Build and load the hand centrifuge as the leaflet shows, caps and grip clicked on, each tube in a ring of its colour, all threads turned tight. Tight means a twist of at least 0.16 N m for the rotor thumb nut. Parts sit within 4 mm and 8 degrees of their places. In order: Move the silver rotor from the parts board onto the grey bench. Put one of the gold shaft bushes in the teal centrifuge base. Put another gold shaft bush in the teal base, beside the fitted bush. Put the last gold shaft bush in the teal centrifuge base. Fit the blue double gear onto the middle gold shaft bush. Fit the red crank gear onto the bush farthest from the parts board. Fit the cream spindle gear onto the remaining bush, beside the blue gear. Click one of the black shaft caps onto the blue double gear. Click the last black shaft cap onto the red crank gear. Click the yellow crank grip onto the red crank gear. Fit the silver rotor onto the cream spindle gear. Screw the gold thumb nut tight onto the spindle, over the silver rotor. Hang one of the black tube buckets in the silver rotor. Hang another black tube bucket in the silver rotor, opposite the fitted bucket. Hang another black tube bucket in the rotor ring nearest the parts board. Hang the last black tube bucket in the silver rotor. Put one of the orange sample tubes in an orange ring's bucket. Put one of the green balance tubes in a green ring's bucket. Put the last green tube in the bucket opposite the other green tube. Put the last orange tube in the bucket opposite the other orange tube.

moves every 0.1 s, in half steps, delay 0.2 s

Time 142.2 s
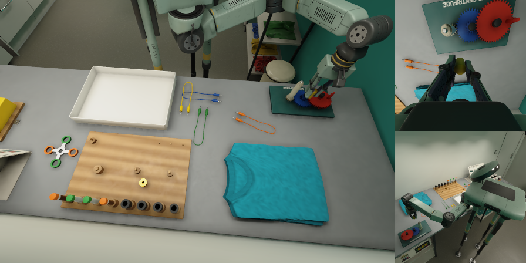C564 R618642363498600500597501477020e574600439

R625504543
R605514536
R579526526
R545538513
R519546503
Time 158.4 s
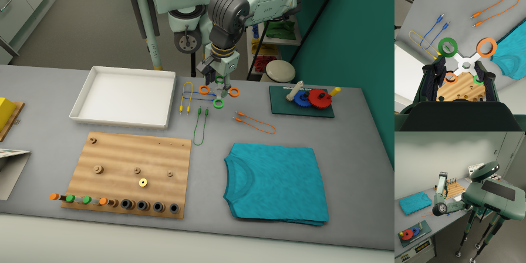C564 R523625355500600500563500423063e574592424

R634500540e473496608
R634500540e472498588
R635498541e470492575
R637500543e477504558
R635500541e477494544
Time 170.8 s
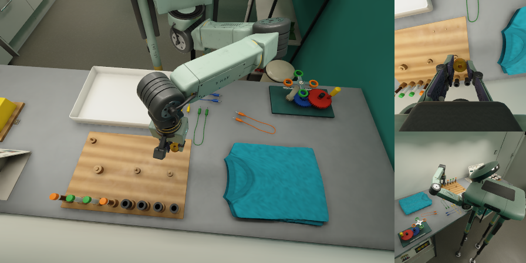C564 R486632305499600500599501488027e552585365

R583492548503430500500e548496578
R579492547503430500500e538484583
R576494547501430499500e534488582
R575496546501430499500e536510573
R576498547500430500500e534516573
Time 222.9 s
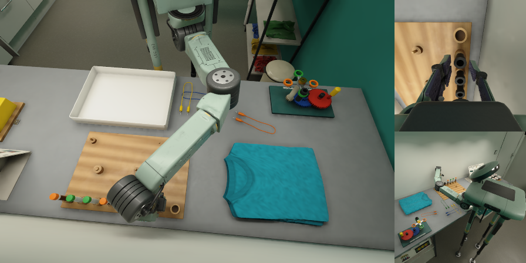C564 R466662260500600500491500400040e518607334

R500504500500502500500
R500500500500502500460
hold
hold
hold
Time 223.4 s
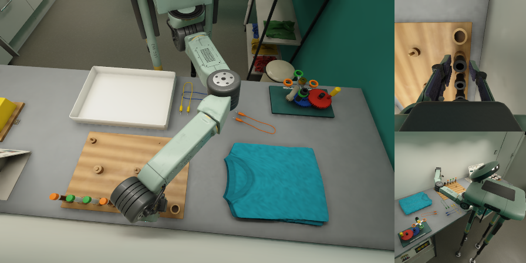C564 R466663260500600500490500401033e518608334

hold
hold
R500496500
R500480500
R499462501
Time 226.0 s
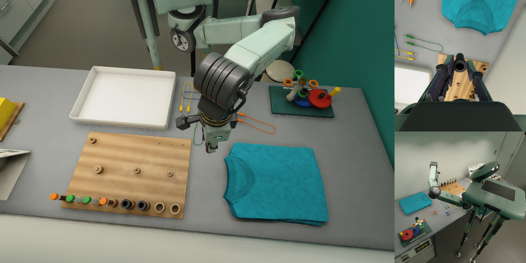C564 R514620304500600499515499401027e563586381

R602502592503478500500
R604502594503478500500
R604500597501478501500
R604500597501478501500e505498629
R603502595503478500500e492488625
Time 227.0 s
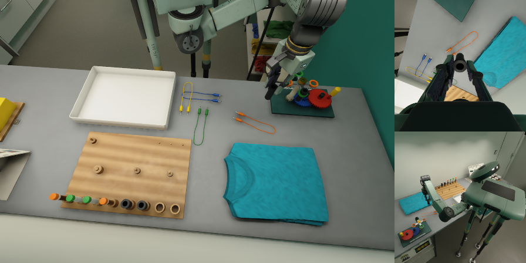C564 R569621355500600500552500414027e570590442

R604502594500484500500e465490568
R603500595501486499500e470496557
R597500590501488499500e482508541
R586512578501490499500
R567526560501492499500
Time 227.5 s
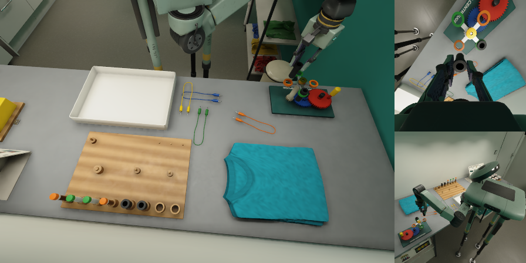C564 R596621380500600500564500423027e563590459

R538540532
R515546511e495510514
R503530500e493496507
R500510500e497498503
Re500500500
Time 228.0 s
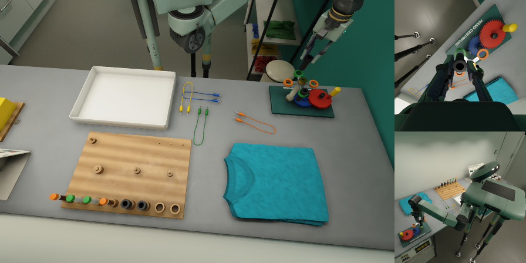C564 R609629391500600501567501426027e562593464

hold
hold
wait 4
R500502500
R500508500497500500500
R500512500
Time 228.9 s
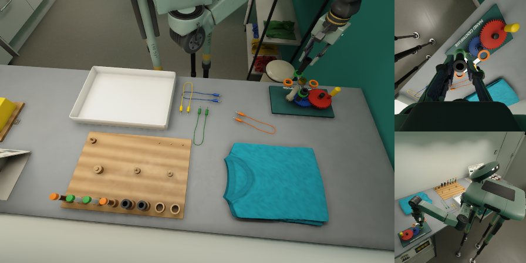C564 R609629391500600501567500426027e561594464

R500512500
R500510500
R500510500
R500512500
R500512500
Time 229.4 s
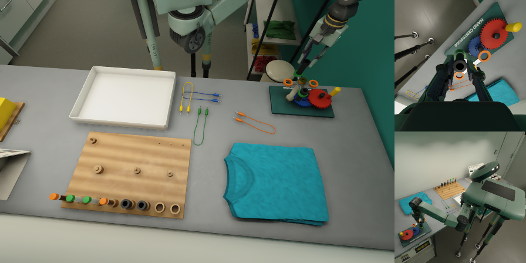C564 R609632391500600499567499426027e562596465

R500512500
R500510500
R500510500
R500512500
R500512500
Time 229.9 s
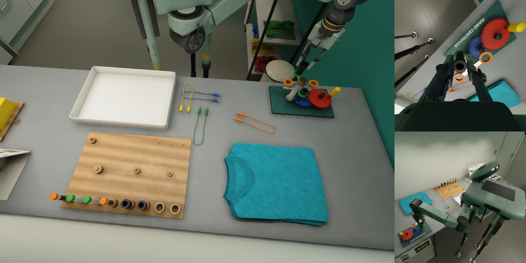C564 R609636391500600499567499426027e562597466

R500512500
R500510500
R500510500
R500512500
R500512500
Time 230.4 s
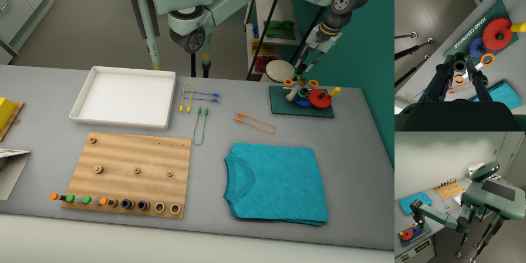C564 R609638391500600499567499426027e562599466

R500512500
R500510500
R500512500
R500512500
R500512500
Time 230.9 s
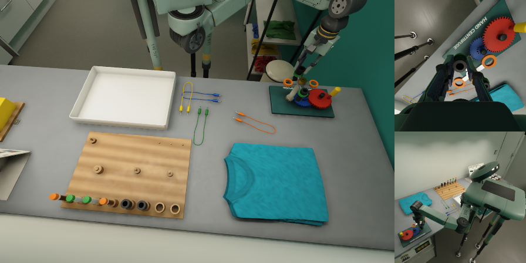C564 R609642391500600499567499426027e562600467

R500510500
R500510500
hold
R500502500
hold
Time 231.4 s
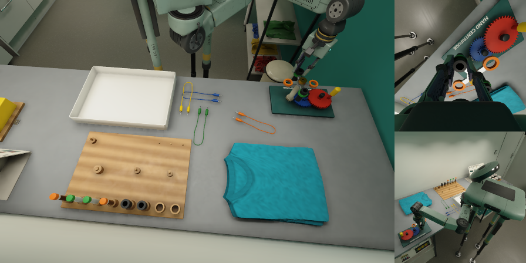C564 R609645391500600499567499426027e562601467

hold
R500500500500500500512
hold
hold
hold
hold
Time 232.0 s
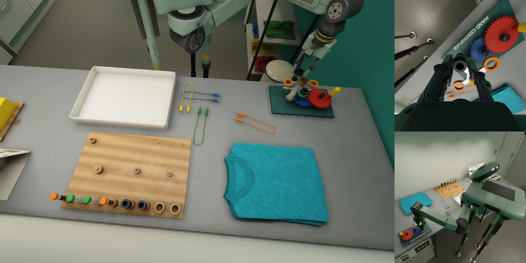C564 R609645391500600499567499426040e562602467

hold
R500490500
R499466499
R487452488500502500500
R465458471500504500500
R439474448500506500500
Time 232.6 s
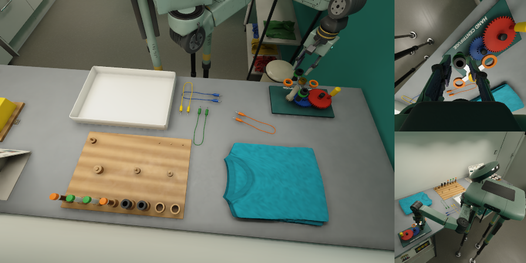C564 R608639390500600499567499426040e562599466

R416488429500508500500
R404496419500510500500
R395500413500514503500
R396500415500514503500
R396500412500516500500
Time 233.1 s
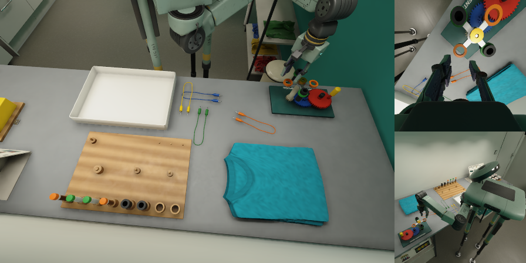C564 R586635372500600500560499420040e565594458

R399502415500516500500e518472430
R396502415499518501500
R396500415499518501500
R398500413499520501500e529512394
R399500415499520501500e522514386
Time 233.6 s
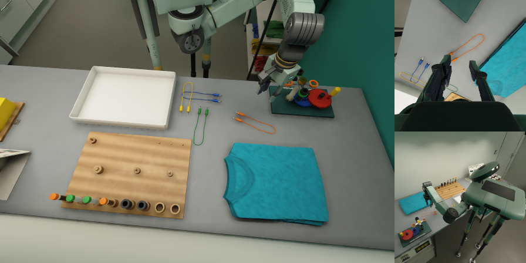C564 R557635349501600500547500412040e570587437

R396502412499520501500
R396500412499520501500
R399500415499520501500e492508374
R398500413499520501500e485518368
R396500412499520501500e468508369
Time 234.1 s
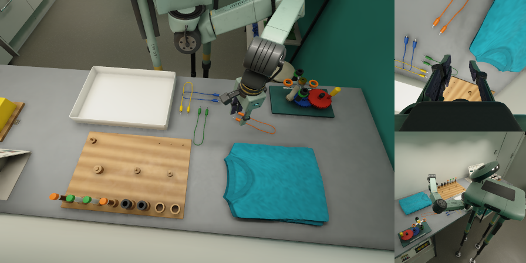C564 R527635323500600500528500404040e571588405

R395500413500520500500
R396500415499520499500
R399500415497518500500
R399500412499518501500
R399500412499518501500
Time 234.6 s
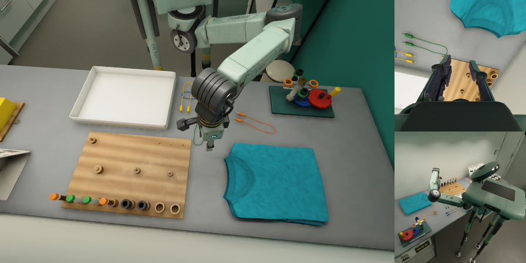C564 R502635303500600501512501401040e558588372

R398500413497518500500
R396500412497516500500
R398500410497514500500
R398506410497514500500
R403516413497512500500
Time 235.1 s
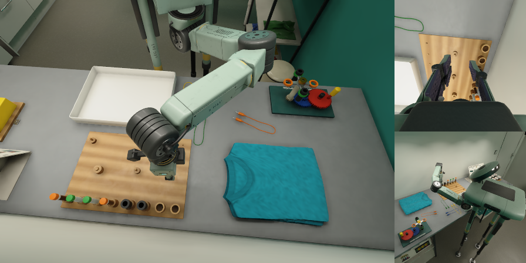C564 R474635279500600501497501400040e532590346

R414532422497510500500
R432552438
R457564458497502500500
R482562478
R500548492
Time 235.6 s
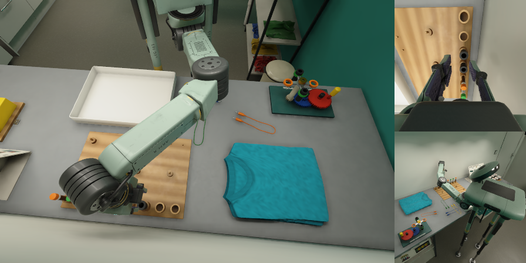C564 R452647262500600501489501401040e506598333

R504524498
hold
hold
hold
hold
hold
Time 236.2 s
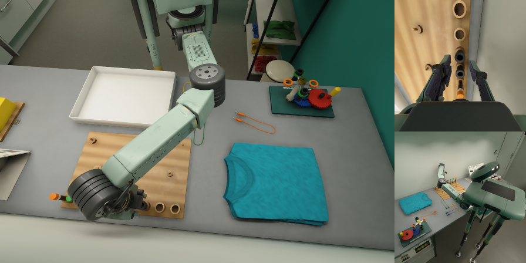C564 R452652261500600500489500401040e507601332

R503528500
R503554500500502500500
R501558499
R500542500
R500524500
hold
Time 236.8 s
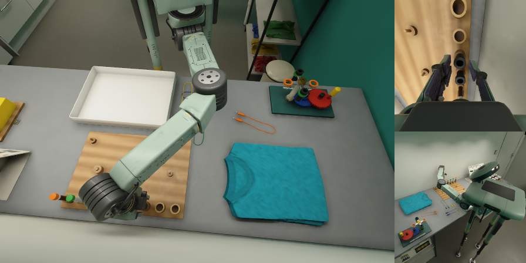C564 R452661261500600500488500401040e509606332

R500500500
R500498500500500500460
R500498500
hold
hold
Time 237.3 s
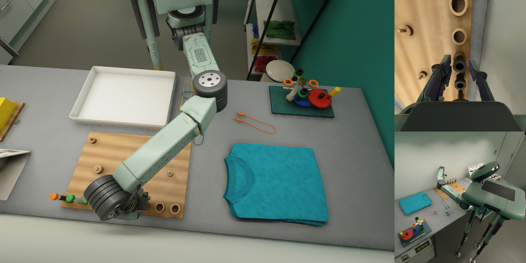C564 R452663261500600500488500401035e509606332

hold
hold
hold
hold
R500496500
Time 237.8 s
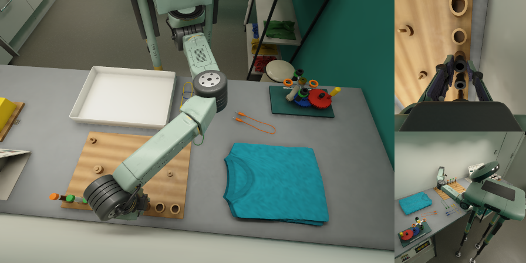C564 R452663261500600500488500401028e509606332

R500480500
R500462500
R500454500
R499458501
R499474501
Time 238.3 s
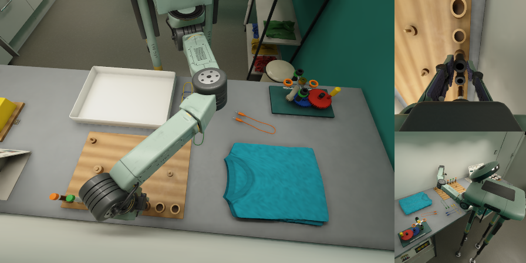C564 R453657261500600500488500401028e508603332

R500492500
hold
hold
R501474501
R506442505
R522414520
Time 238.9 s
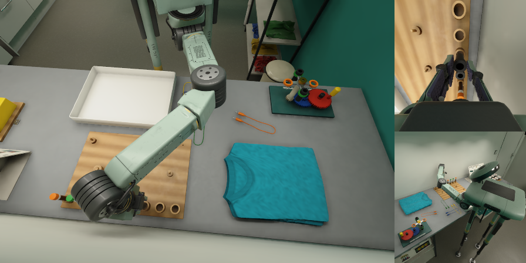C564 R453653261500600500488500401028e507601332

R541402535
R564406552
R580422567
R592444575
R598458580
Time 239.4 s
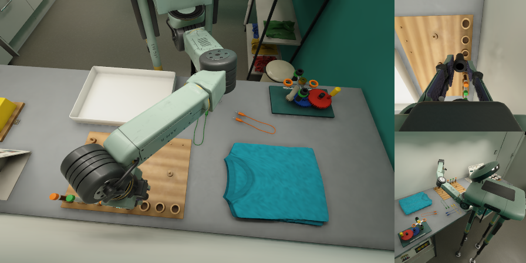C564 R463630270500600499488499401028e521588341

R602470584
R601480585
R604488585
R605494587
R605498587e580502599
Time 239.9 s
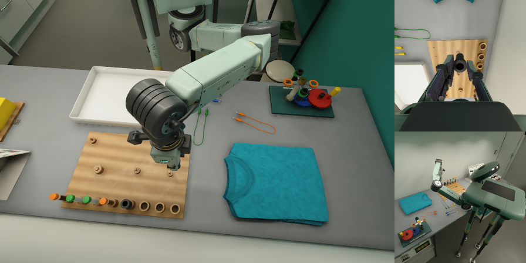C564 R489621292500600499488499401028e548583362

R605500587
R605500587
R604502585
R602502584
R604502585
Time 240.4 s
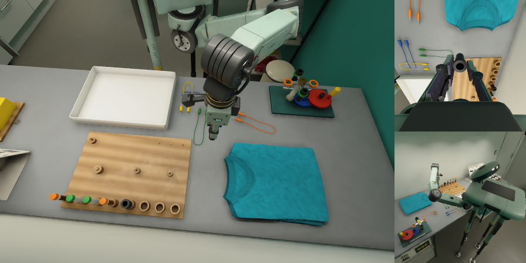C564 R517620315500600499488499401028e567587389

R604502585e526508620
R604500585e514498625
R605500587e505500623
R602500587e496502618
R602502584e486498611
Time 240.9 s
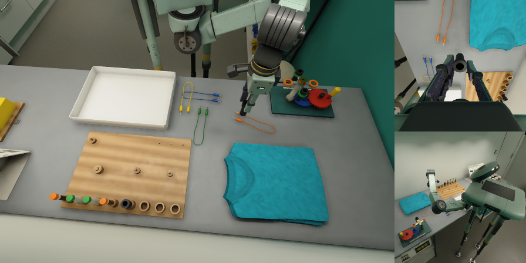C564 R545620337500600500488500401028e573590421

R605500587e477494606
R605500587e479504592
R601500583e472496582
R602502584e473498572
R601502583e480512558
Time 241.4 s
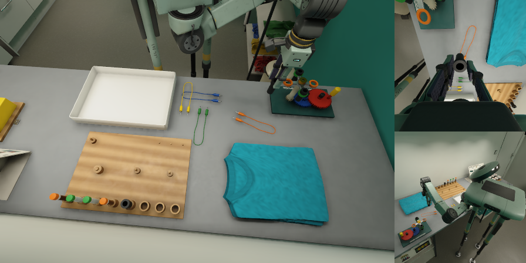C564 R572620360499600500488500401028e568590447

R586512569e485516546
R564526552e481498536
R534538528e484498526
R513542509e495510517
R503530500
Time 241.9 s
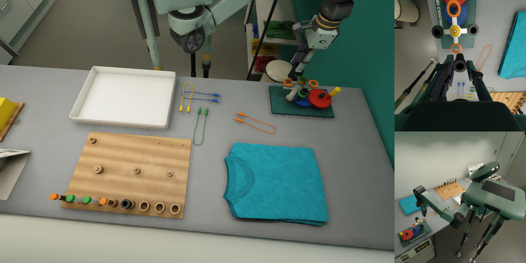C564 R594625379500600500488500401028e563591459

hold
hold
hold
hold
hold
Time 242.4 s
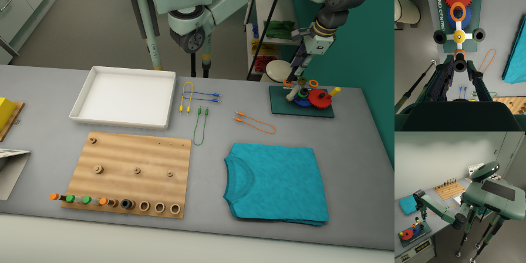C564 R594629379500600500488500401028e563592460

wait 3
R500504500
R500508500497500500500
R501510501
R501510501
R500512500
R500512500
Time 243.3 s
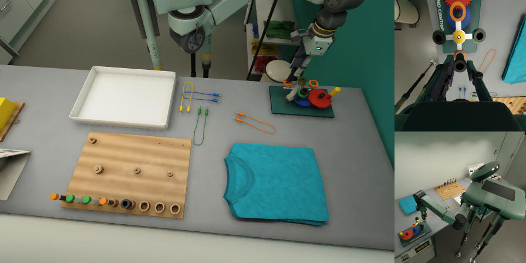C564 R595631379500600499488499401028e564594461

R500512500
R500510500
R500512500
R500512500
R500510500
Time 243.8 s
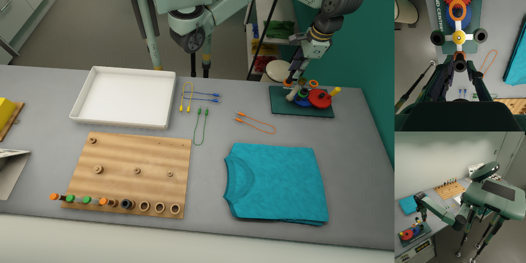C564 R595635379500600499488499401028e564596461

R500510500
R500512500
R500512500
R500512500
R500512500
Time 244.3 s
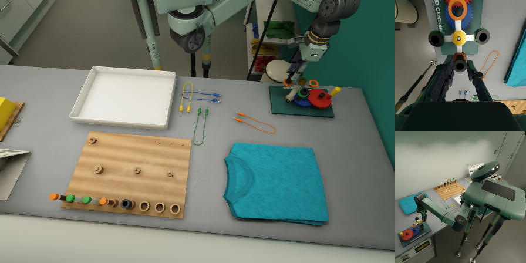C564 R595637379500600499488499401028e564597462

R500510500
R500510500
R500512500
R500512500
R500512500
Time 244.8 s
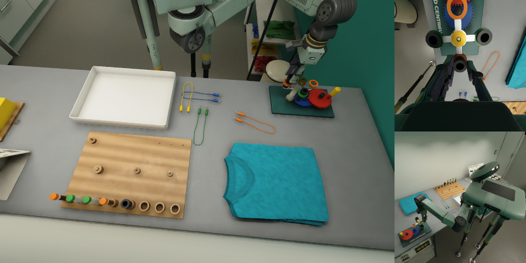C564 R595641379500600499488499401028e564599462

R500510500
R500510500
R500512500
R500512500
R500508500
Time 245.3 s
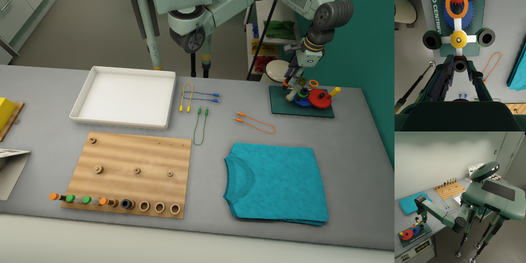C564 R595644379500600499488499401028e565600463

hold
hold
R500500500
hold
R500500500500500500512
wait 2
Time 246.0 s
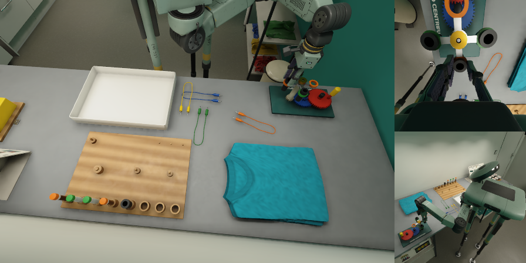C564 R595645379500600499488499401029e565601463

hold
hold
hold
R500488500
R499464499
R482452487
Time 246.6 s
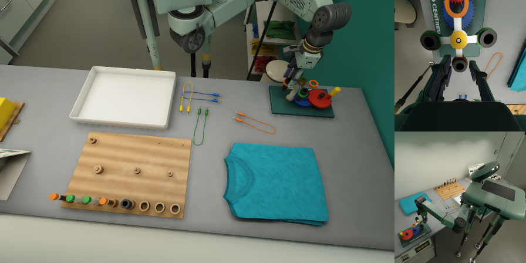C564 R595645379500600499488499401040e565600463

R456460468
R429474447
R407490430e509468457
R394498421
R389500416
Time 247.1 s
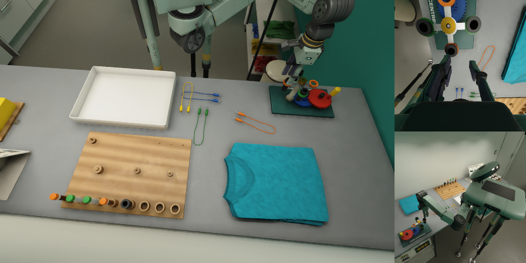C564 R584635371500600499488499401040e566593456

R389500416
R391502418e528498409
R389502416e524498398
R388500415e520498386
R388500418e512502376
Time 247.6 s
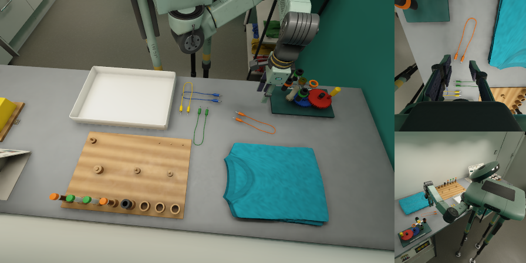C564 R551635346500600499488500401040e571588434

R391500418e501498374
R392502416499498501500e493508367
R388500415e479502365
R388500415500500500500e464490370
R391498418e456506369
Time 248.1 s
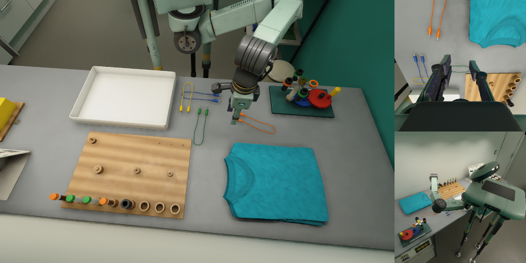C564 R524635326500600500489500401040e570588399

R389500416e448514372
R389502416e436504383
R391500418
R391500418
R392500416
